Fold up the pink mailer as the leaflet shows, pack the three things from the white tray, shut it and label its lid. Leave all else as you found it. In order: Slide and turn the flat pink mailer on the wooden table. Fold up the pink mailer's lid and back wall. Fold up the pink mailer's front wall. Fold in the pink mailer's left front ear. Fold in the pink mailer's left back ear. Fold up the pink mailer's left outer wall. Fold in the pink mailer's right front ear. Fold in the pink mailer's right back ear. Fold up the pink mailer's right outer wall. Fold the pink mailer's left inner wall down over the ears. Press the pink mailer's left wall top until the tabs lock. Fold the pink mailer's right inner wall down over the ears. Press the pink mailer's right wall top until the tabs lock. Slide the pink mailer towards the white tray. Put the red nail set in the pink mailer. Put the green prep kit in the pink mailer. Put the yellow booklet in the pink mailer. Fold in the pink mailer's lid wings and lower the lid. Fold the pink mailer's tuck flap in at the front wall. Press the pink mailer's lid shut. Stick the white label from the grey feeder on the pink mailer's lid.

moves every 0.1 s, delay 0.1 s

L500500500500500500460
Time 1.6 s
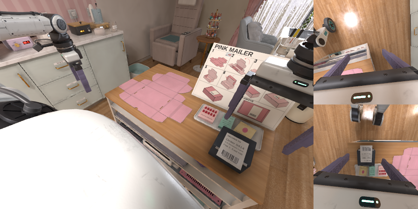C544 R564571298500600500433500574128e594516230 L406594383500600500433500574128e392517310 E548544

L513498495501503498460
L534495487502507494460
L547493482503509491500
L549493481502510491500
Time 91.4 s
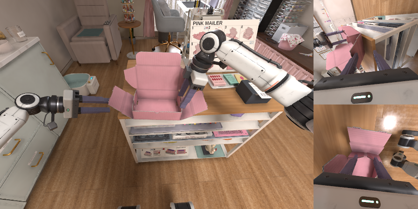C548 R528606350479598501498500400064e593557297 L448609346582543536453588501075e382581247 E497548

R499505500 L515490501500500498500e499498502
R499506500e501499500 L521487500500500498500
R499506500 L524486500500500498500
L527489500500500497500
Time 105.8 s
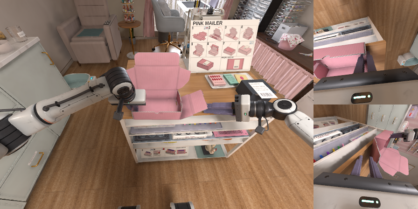C548 R555614347419544538453412500026e623580247 L474618346500593538400500500009e408568286 E497548

R500499500500500500514
R498494499500499500500
R495490499500498500534
R493489500
R492491500499500501540
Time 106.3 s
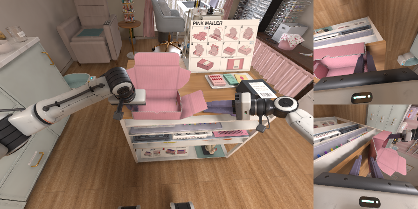C548 R554611346418544537453412499053e623579248 L474618346500593538400500500009e408568286 E497548

R489490500500500501522
R484488500500500502504
R479486500500500503500
R475486500e499499506
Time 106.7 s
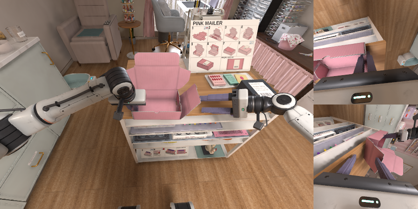C548 R547606346417541537455411500076e623579249 L474618346500593538400500500009e408568286 E497548

R472488500500500502500
R472491500500500503500
R471495500500500503500
R472499500500500502500
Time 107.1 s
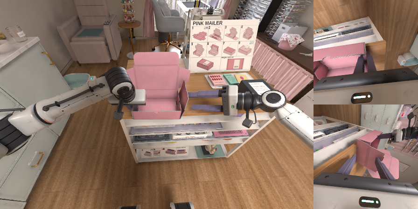C548 R534602346415539537458409500076e620581252 L474618346500593538400500500009e408568286 E497548

R477501500
R484503500500500499500
R489504499500500497500
R491504499
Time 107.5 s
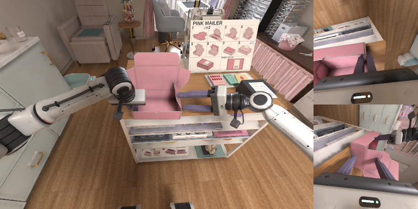C548 R526603346416540537457410500076e618582255 L474618346500593538400500500009e408568286 E497548

R491503499500499498500
R492503500500499496496
R494504499500500492500
R495504499500500488500
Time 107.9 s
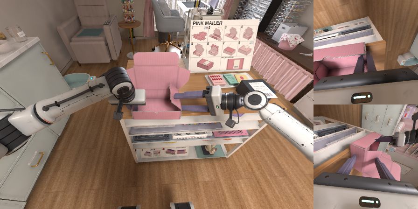C548 R524604346419545537451413500076e618581258 L473618346500593538400500500009e408568286 E497548

R495505499500499486500
R495505499500499486491
R496506499500500485500
R496507499499500483500
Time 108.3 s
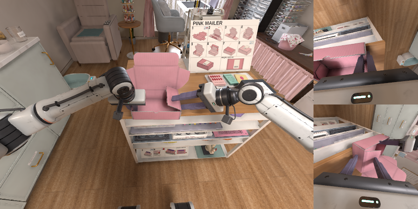C548 R522605346431562538433426499063e617577265 L473618346499593538400499500009e408567286 E497548

R496508500499499482500
R497508500500499483492
R499507500500500485500
R499506500500500488500
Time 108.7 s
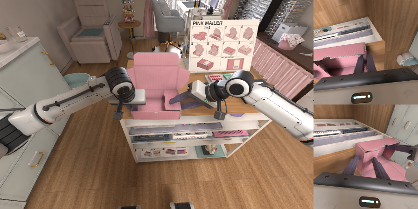C548 R522608346449578538416446499055e611575274 L473618346499593538400499499009e408567286 E497548

R499507500500500489500
R500508500499500489489
R501508500499500488500
R499507499500500489500
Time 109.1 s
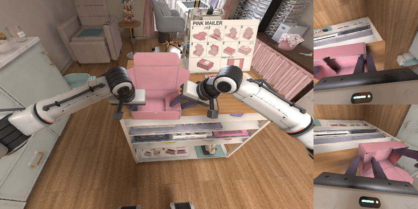C548 R522610346464585538408462500045e606574280 L473618346499593538400499499009e408567286 E497548

R500508499500500489497
R501509499499499488490
R502509500499499489490
R501508500499500491495
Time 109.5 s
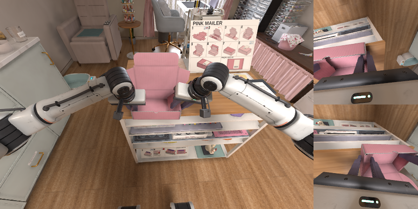C548 R523612346480590538402479499033e600572286 L473618347499593538400499499009e408568286 E497548

R502508499499500492500
R502508499499500491500
R501507500499500489500
R500506500500500489503e484494512
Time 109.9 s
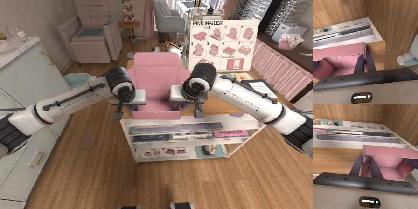C548 R524614346494592538400493499031e594571290 L473618346500593538400500500009e408568286 E497548

R500507500500500493500
R500509500
R500511500
R500510499499499500490
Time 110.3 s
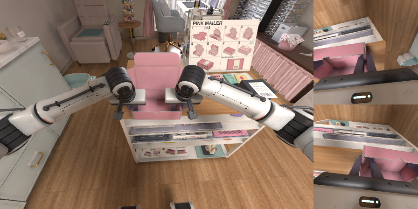C548 R523616346500592538400500500034e591571292 L474617346500593538400500500009e408568286 E497548

R503506500
R505503500500500500478
R506502500500500501500
R505502499499500501500
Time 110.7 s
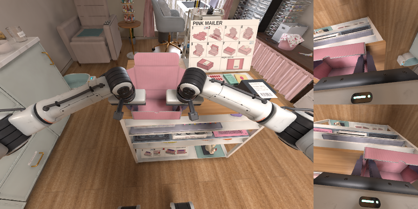C548 R525617346498592538400498499017e593571291 L473618346500593538400500499009e408568286 E497548

R503503499
hold
R502502499500500499492
R502502499500500500492
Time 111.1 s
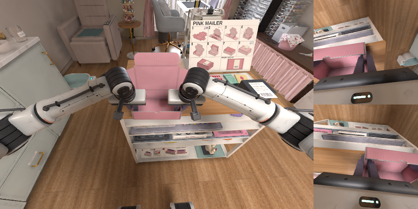C548 R526617346498592538400498500010e594571290 L474617346500593538400500500009e408568286 E497548

R500502500499499500495
R500502500499499501495
hold
hold
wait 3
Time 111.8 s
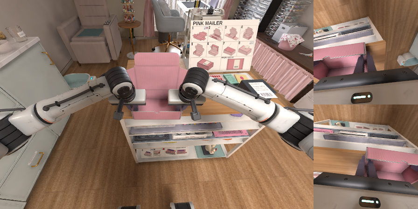C548 R526617346499593538400500500009e594571291 L474617346500593538400500500009e409568286 E497548

hold
R499502500500499501500 L500501500500500500513
R498502501500499500500 L500498500
L500484501
R499502500500500500500 L500467501
L500461500e502480509
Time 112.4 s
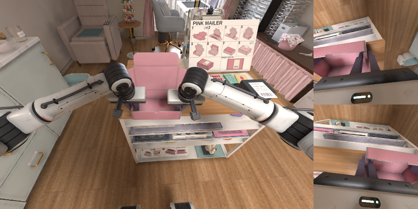C548 R526617346500592538400500499009e593571291 L474610346500593538400500500022e409565287 E497548

L502463502499500499478e503480509
L514470512495502492500
L527480520491503485500
R500502500 L540490516489504481500
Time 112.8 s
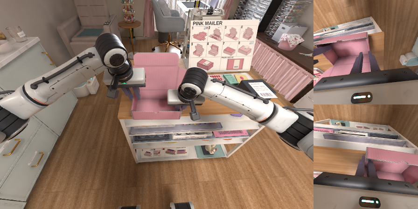C548 R526617346500592538400500499009e593571291 L480597351512595530401512501008e413558291 E497548

L550497507489505481500
L553501503489504481500
L552502503490504481500
L550503505492503485500
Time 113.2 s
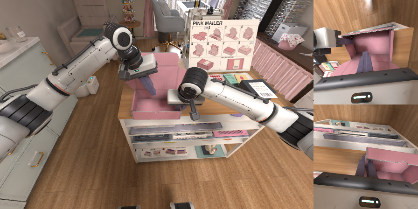C548 R526617346500592538400500499009e593571291 L502596353541590512409541503000e426561294 E497548

L549505507495502489500
L548507511498501494500
L541510513
L525514509
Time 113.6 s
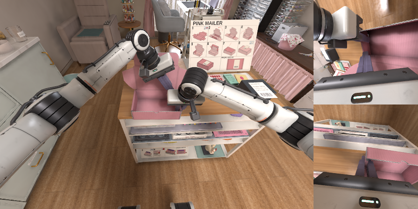C548 R526617346500593538400500499009e593571291 L523600357550586506414550503000e443559297 E497548

L507517504
L499515502
L499510501
L499510501
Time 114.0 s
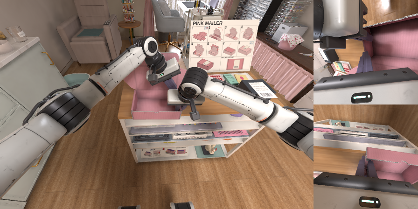C548 R526617347500593538400500499009e593571291 L525604359551586507414551503000e446560296 E497548

L499513501
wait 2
R500502500499500500510
R500502500499499500504 L498514501
hold
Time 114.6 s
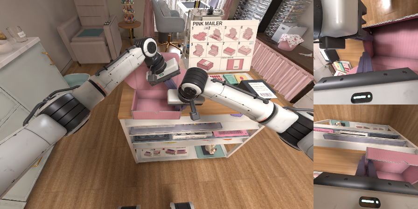C548 R526617347500592538400500499009e593571291 L526604359552585507414552503000e446561296 E497548

R501502500
hold
R502500501500500500500
hold
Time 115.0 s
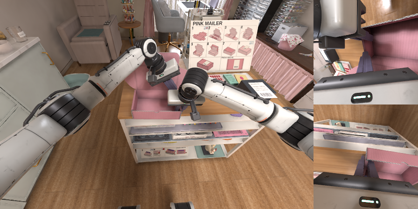C548 R526618346499593538400500499013e594571291 L525605359552585506414552503000e446561296 E497548

hold
R500501501500500500517
hold
R499501501
hold
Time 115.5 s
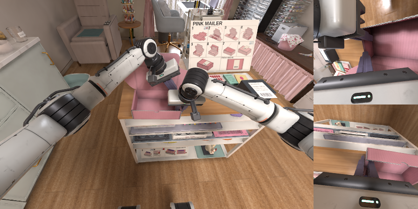C548 R526618347500593538400500499018e594571291 L526605359552585507414552503000e446561296 E497548

R499501501
hold
hold
hold
